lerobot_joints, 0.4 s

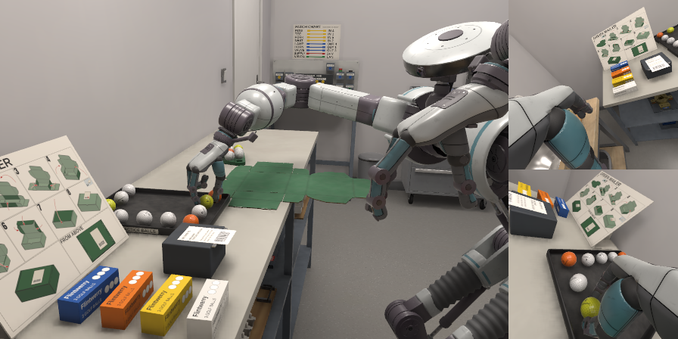R joints 140 55 -105 110 73 -53 42, 781 -181 48, 0 1 -100, 93 36 1, 21, tips 21 29 153, 22 86 155, 9 55 89. L joints 34 80 46 121 87 -100 24, 518 521 277, 0 0 -100, -100 0 0, 119, tips 21 14 152, 30 -130 154, 6 -130 154. Torso joints 289. Base. Camera 862 1070 494, -17 -95 -28, -98 18 1
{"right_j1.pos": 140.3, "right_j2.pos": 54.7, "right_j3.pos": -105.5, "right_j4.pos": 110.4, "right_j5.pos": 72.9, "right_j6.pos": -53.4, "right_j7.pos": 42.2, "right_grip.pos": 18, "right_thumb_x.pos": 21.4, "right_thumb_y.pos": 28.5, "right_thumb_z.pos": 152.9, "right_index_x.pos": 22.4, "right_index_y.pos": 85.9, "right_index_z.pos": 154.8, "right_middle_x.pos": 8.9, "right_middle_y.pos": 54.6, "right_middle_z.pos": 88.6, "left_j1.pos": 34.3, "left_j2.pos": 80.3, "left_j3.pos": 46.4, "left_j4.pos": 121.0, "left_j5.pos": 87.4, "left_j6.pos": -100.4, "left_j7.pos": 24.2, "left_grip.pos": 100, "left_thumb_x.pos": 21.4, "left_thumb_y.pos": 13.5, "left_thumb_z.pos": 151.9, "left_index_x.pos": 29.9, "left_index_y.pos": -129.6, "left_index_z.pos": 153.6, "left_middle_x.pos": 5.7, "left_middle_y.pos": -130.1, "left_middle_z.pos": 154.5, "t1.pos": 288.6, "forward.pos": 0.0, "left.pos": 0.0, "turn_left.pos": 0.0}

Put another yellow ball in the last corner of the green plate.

{"right_j1.pos": 145.6, "right_j2.pos": 61.6, "right_j3.pos": -104.8, "right_j4.pos": 112.1, "right_j5.pos": 79.7, "right_j6.pos": -56.5, "right_j7.pos": 34.8, "right_grip.pos": 5, "right_thumb_x.pos": 22.4, "right_thumb_y.pos": 39.5, "right_thumb_z.pos": 150.9, "right_index_x.pos": 24.5, "right_index_y.pos": 75.1, "right_index_z.pos": 152.7, "right_middle_x.pos": 8.9, "right_middle_y.pos": 54.7, "right_middle_z.pos": 81.8, "left_j1.pos": 34.5, "left_j2.pos": 80.5, "left_j3.pos": 46.5, "left_j4.pos": 120.9, "left_j5.pos": 87.6, "left_j6.pos": -100.5, "left_j7.pos": 24.2, "left_grip.pos": 100, "left_thumb_x.pos": 21.4, "left_thumb_y.pos": 13.5, "left_thumb_z.pos": 151.9, "left_index_x.pos": 29.9, "left_index_y.pos": -129.6, "left_index_z.pos": 153.6, "left_middle_x.pos": 5.7, "left_middle_y.pos": -130.1, "left_middle_z.pos": 154.5, "t1.pos": 286.4, "forward.pos": -0.1, "left.pos": -0.1, "turn_left.pos": 0.0}
